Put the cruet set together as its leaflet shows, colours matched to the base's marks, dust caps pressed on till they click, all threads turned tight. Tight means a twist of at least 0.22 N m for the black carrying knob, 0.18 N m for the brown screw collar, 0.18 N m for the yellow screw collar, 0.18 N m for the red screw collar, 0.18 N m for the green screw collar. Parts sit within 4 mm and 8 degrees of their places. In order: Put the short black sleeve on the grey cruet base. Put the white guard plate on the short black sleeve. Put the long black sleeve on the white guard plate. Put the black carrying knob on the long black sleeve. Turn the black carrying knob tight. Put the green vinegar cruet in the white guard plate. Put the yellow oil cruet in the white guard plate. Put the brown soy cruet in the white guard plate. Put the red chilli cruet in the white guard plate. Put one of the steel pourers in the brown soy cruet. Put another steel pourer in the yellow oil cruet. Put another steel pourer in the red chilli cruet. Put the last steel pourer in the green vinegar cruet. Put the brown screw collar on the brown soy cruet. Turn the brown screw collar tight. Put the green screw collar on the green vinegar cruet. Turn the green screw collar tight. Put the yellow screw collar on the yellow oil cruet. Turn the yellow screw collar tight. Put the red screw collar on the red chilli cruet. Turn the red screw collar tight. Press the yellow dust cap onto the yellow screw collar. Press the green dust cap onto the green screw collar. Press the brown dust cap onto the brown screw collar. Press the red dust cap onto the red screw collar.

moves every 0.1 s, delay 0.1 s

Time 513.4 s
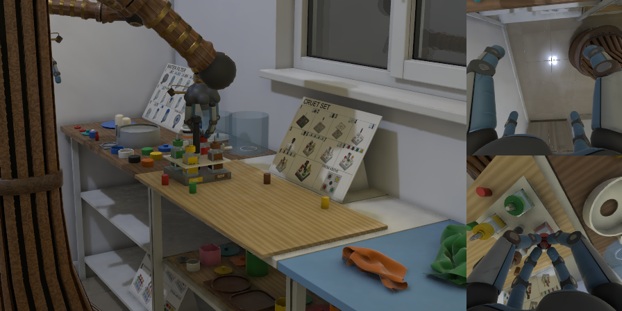C514 R474634852500600500581500558024t500478679i522500679m500522679r479501679e490565749 L308595920500600500595500468195t500610679i610500679m500390679r390500679e411532912

R499503498500534500500
R499499499500520500500
R499496499500504499500r499498499
R499496499500481499500r499498499e512489503
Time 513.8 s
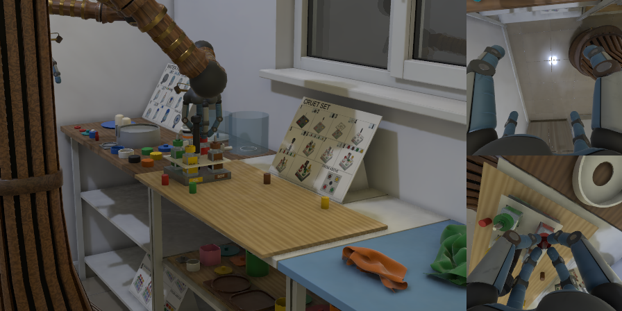C514 R474634852499600500598501522024t500478679i522500679m500522679r479501679e483571748 L308595920500600500595500468195t500610679i610500679m500390679r390500679e411532912

R500497498500463500500e520481503
R501498498500461500500r500500501
R500499499500468500500r500501501
R499503499500482501500
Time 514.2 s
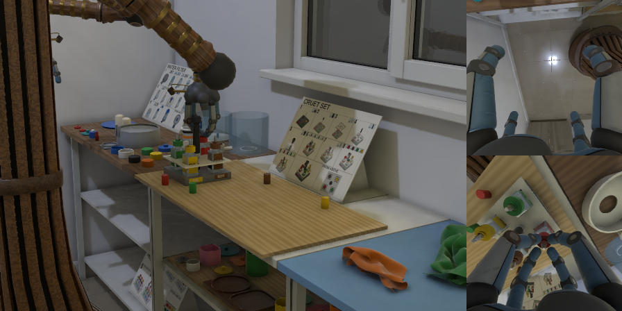C514 R474633852501600500575500566024t500478679i522500679m500522679r478499679e490566749 L308595920500600500595500468195t500610679i610500679m500390679r390500679e411532912

R500506499500494501500
R499505498e501499501
Re501498501
hold
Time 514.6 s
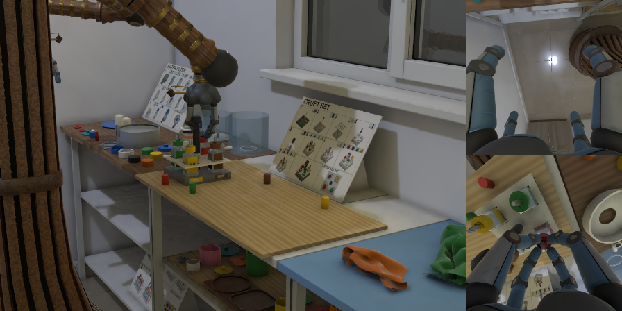C514 R474634852500600500568500574024t500478679i522501679m500522679r478500679e491564749 L308595920500600500595500468195t500610679i610500679m500390679r390500679e411532912

Ri500499500
R499503498500504500500
R499503498500521500500
R499503498500538500500i500499501e483518499
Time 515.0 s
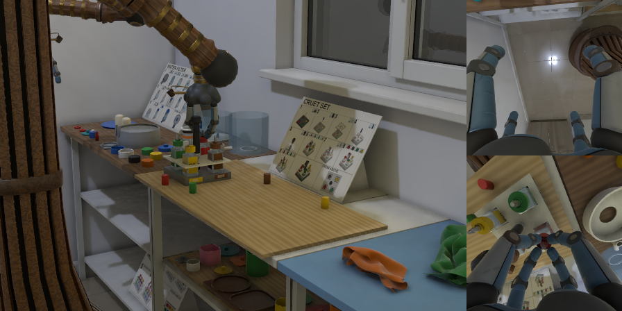C514 R474634852500600500572500569024t500478679i522500679m500522679r478501679e491564749 L308595920500600500595500468195t500610679i610500679m500390679r390500679e411531912

R499503498500540500500r500499500
R499502498500533499500t500500501
R499499499500520499500
R499496499500504500500r500498500
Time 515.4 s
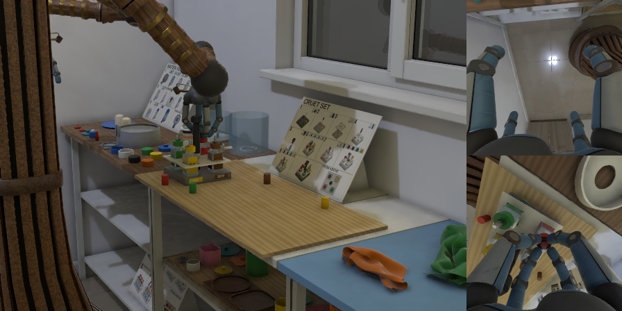C514 R474634852500600500597500524024t500478679i522500679m500522679r478501679e484571749 L308595920500600500595500468195t500610679i610500679m500390679r390500679e411532912

R499496499501481500500r500499500e512489502
R500497498501463499500e520481502
R501498498500461499500t500500499i500501499r500501500
R500499498500468500500
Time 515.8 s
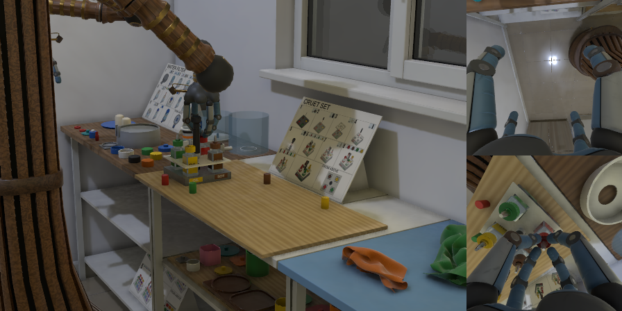C514 R474633852501600500587499549024t500478680i522499679m500522679r478499679e488567749 L308595920500600500595500468195t500610679i610500679m500390679r390500679e411532912

R499503498500482501500
R499506499500498501500
R499505499500520500500e492507502
R500503498500538500500i501500501e485514501
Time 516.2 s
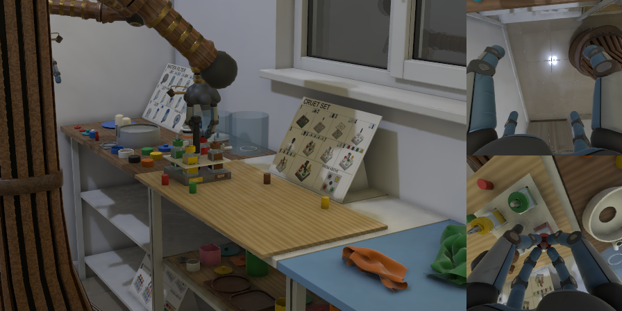C514 R474634852500600500569500572024t500479678i521500678m500522679r478500679e491564749 L308595920500600500595500468195t500610679i610500679m500390679r390500679e411532912

R500503498500540500500
R499502499500534500500r500499500
R499499499500520500500t500499501i501500502
R499496498500504499500
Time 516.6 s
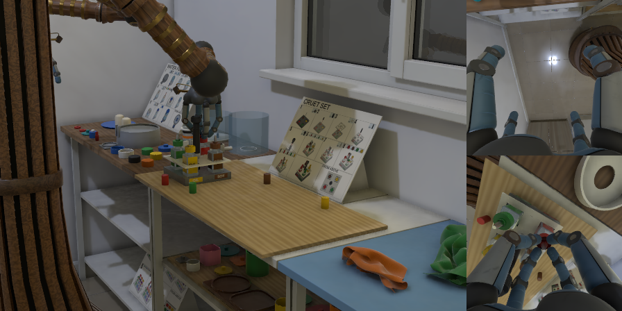C514 R474634852499600500597500523024t500479678i521500678m500522679r478501679e484571748 L308595920500600500595500468195t500610679i610500679m500390679r390500679e411532912

R500496498500481499500e512489502
R500497499500463500500i500500499e521481503
R500498498500461500500t500501500
R500499498500468500500
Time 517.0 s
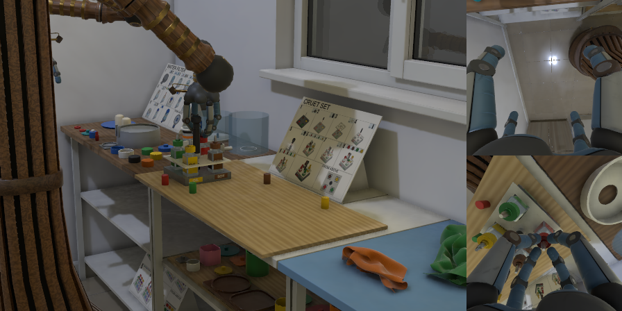C514 R474633852500600500583500555025t500478679i522500679m500522679r478500679e488567749 L308595920500600500595500468195t500610679i610500679m500390679r390500679e411532912

R500503499500482501500
R500506499500497501500
R499505498500519500500e492507501
R499503498500538500500t500499500e484515500
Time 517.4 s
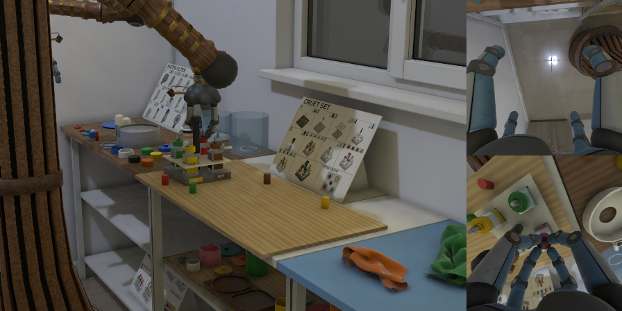C514 R474634852500600500572500569023t500479679i522500678m500522679r478500679e491564749 L308595920500600500595500468195t500610679i610500679m500390679r390500679e411532912

R499503499500541500500
R499503499500534500500
R499499499500520499500t500498501i500500501
R499496498500504499500
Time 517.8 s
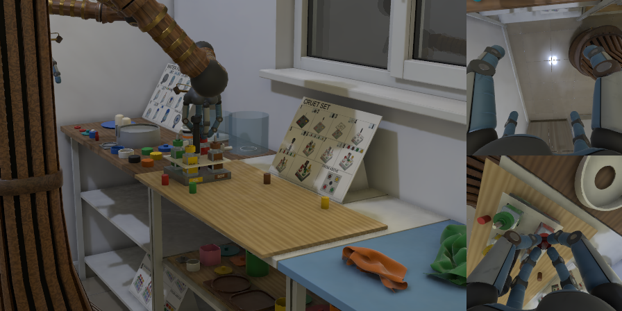C514 R474634852499600500597501524023t500479678i522500678m500522679r478500679e484571749 L308595920500600500595500468195t500610679i610500679m500390679r390500679e411532912

R500496498501481499500e512489502
R500497498501463500500e521480502
R500498498500461500500t500501500
R500499499500468500500
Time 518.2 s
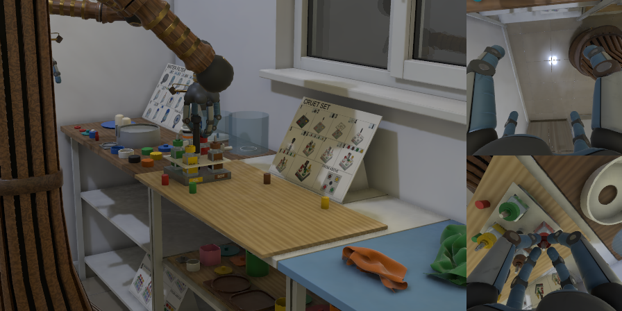C514 R474633852500600500583500556025t500477679i522500679m500522679r478500679e488567748 L308595920500600500595500468195t500610679i610500679m500390679r390500679e411532912

R499503499500482500500
R500506499500498500500
R499505498500520501500
R499503498500538501500t500499500e484516500
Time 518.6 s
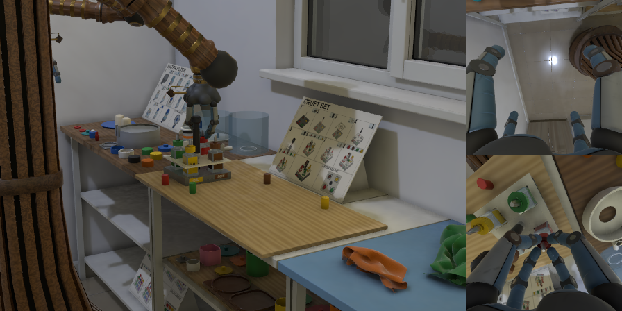C514 R474634852501600500569499572023t500479679i522500679m500522679r478500679e491564749 L308595920500600500595500468195t500610679i610500679m500390679r390500679e411532912

R500503498500540500500
R500503499500533499500
R499499499500520499500
R499496498500504500500
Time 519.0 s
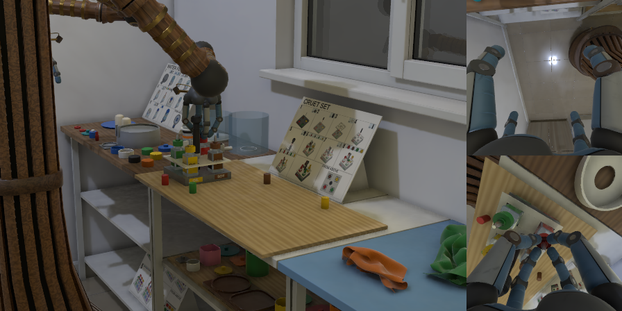C514 R474634852500600500596500527023t500479678i521500679m500522679r478500679e484571748 L308595920500600500595500468195t500610679i610500679m500390679r390500679e411532912

R500496498500482500500e512489502
R500497498500464499500e520481503
R500498498500461500500
R500499499500467501500
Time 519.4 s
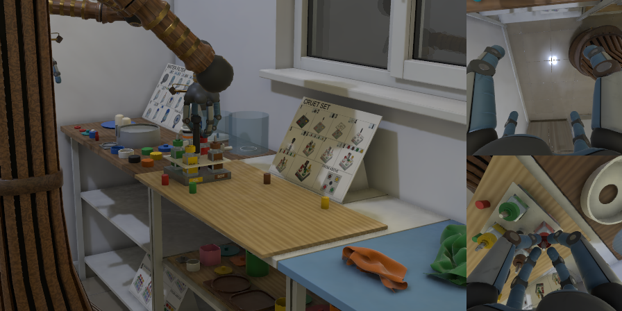C514 R474633852501600500583500555024t500478679i522500679m500522679r478500679e488567749 L308595920500600500595500468195t500610679i610500679m500390679r390500679e411532912

R500503499500481500500
R499506499500498500500
R499505498500520500500e492508500
R499504498500538500500i501500500e485515499
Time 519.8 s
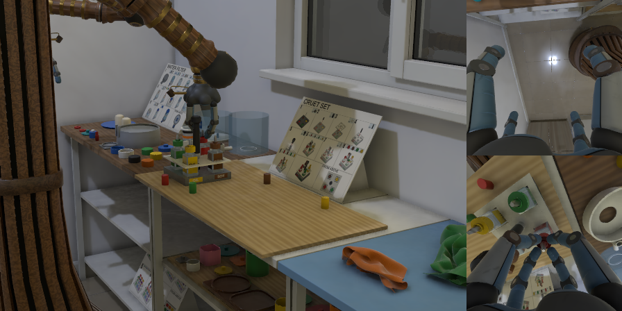C514 R474634852500600500572500569024t500479679i521500679m500522679r478500679e491564749 L308595920500600500595500468195t500610679i610500679m500390679r390500679e411532912

R500503498500541500500e482517499
R500503498500534500500
R499499498500520500500
R499496498500504499500i501501501
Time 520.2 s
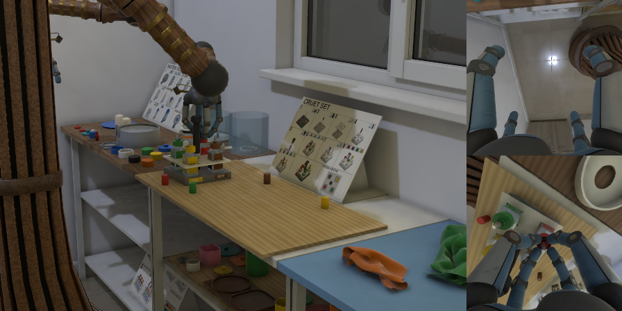C514 R474634852500600500597500524024t500479678i521500678m500522679r478500679e484571748 L308595920500600500595500468195t500610679i610500679m500390679r390500679e411532912

R499496499500481499500
R500497499500463500500e519481503
R500498498500461500500
R500499498500468500500
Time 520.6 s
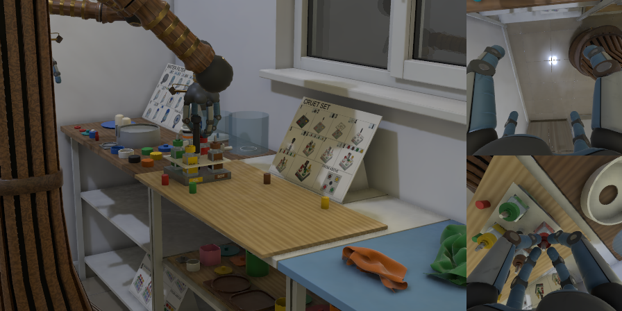C514 R474633852500600500587500549024t500478679i522500679m500522679r478500679e488567749 L308595920500600500595500468195t500610679i610500679m500390679r390500679e411532912

R499503499500482501500
R500506499
R499505498500499500500
Ri500499500
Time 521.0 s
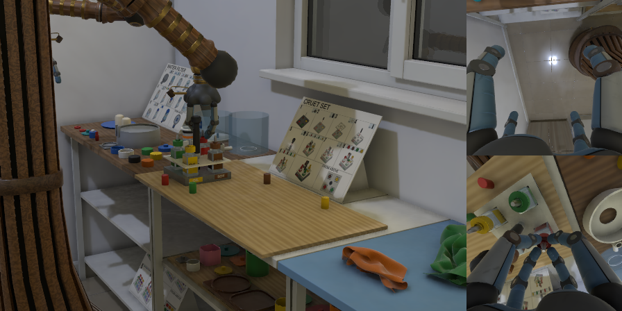C514 R474635852500600500568500573024t500479678i522501679m500522679r478500679e491564749 L308595920500600500595500468195t500610679i610500679m500390679r390500679e411532912

hold
hold
R500503499500521500500e493508500
R499503499500540500500t500499501i499499500r500501500
R499503498500541500500
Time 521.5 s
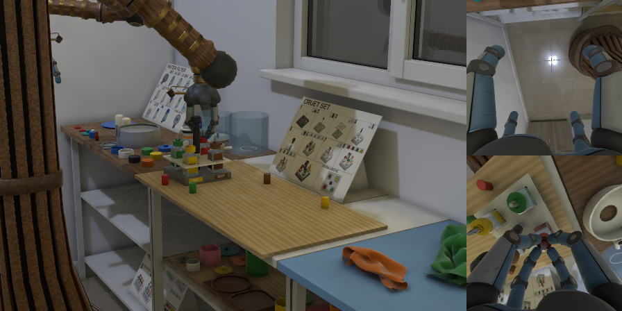C514 R474635852500600500576500565024t500479678i522500679m500522679r478500679e490565749 L308595920500600500595500468195t500610679i610500679m500390679r390500679e411532912

R499502498501534500500e485513499
R499499498501520499500
R500496498500504499500r501499501
R500496499500482500500
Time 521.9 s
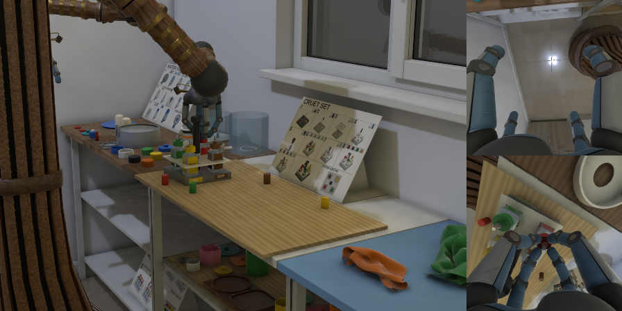C514 R474634852500600500597500522024t500478679i522500679m500522679r478501679e484571748 L308595920500600500595500468195t500610679i610500679m500390679r390500679e411532912

R500497499500463500500r500499500
R500498498500461500500e519481504
R499499498500468500500
R500503499500481500500
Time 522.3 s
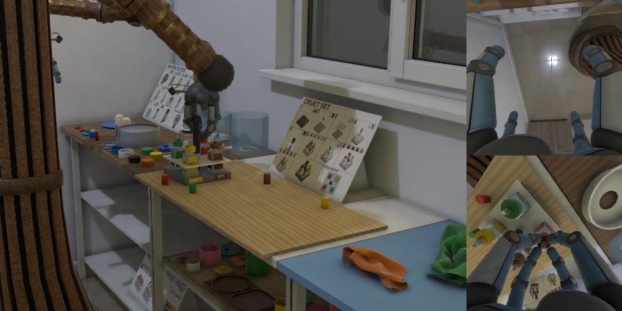C514 R474634852500600500583500555024t500478679i521500679m500522679r479500679e490566749 L308595920500600500595500468195t500610679i610500679m500390679r390500679e411532912

R500506499500497500500i501500500
R499505499500520501500
R499504498500538500500e483516499
R499503498500541500500t500500499e483516500
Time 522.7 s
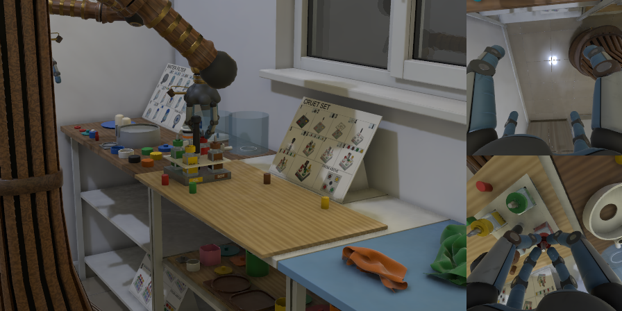C514 R474634852500600500577500564024t500478679i521500678m500522679r478500679e490566749 L308595920500600500595500468195t500610679i610500679m500390679r390500679e411532912

R499503498500534500500
R499499498500520499500i502500502
R499496499500504499500
R499496499500481500500t500500501
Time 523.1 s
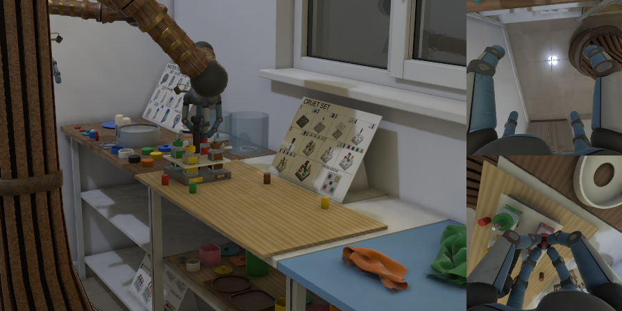C514 R474634852500600500597500522024t500478678i521500678m500522679r478500679e484571748 L308595920500600500595500468195t500610679i610500679m500390679r390500679e411532912

R500497498500463500500i499500500e519482503
R501498498500461500500i499500499
R500499499500468500500
R499503499500482500500
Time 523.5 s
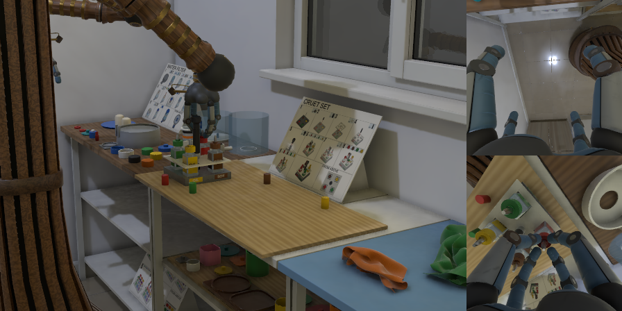C514 R474633852500600500579500561024t500478679i522500679m500522679r478500679e490566749 L308595920500600500595500468195t500610679i610500679m500390679r390500679e411532912

R499506499500498500500
R499505498500520501500e492508500
R500503498501538500500e485515498
R500503498501540500500
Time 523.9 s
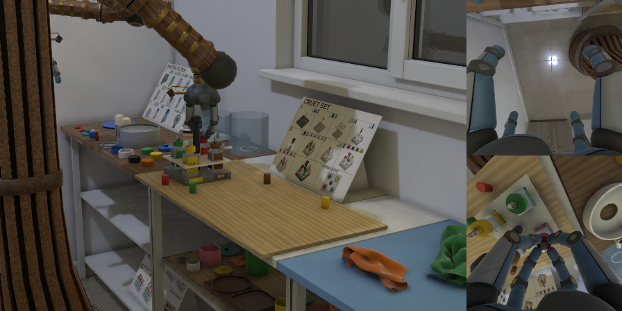C514 R474635852500600500572500569024t500479679i521500678m500522679r478500679e490565749 L308595920500600500595500468195t500610679i610500679m500390679r390500679e411532912

R499503498500533500500
R499499499500520500500t500499500
R499496499500504499500
R500496498500482499500e512489503
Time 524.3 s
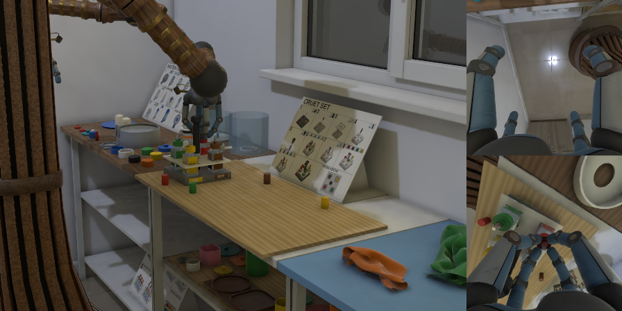C514 R474634852499600500597501522024t500479679i522500679m500522679r478500679e483572748 L308595920500600500595500468195t500610679i610500679m500390679r390500679e411532912

R500497498500463500500e520481503
R500498498500461500500
R500499499500468500500
R499503499500482501500
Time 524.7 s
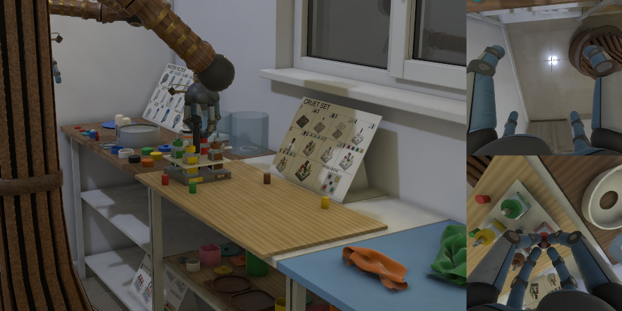C514 R474634852500600500583500556024t500478679i522500679m500522679r478500679e490566749 L308595920500600500595500468195t500610679i610500679m500390679r390500679e411532912

R500506499500498500500
R499505498500520500500e492507500
R499503498500537500500e485514499
R500503498500540500500
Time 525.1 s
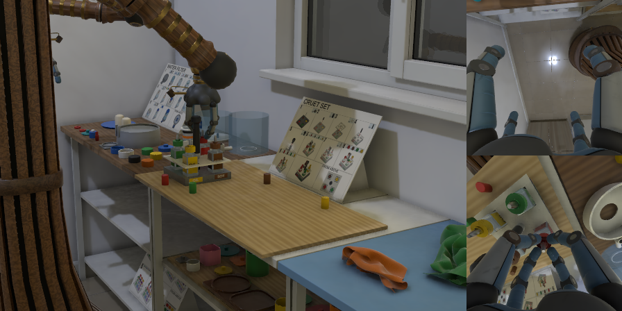C514 R474635852500600500573500569024t500478679i522499678m500522679r478500679e490566749 L308595920500600500595500468195t500610679i610500679m500390679r390500679e411532912

R500502498500534500500i500501501
R499499498500520500500
R499496498500504499500
R500496499500481499500e513488503
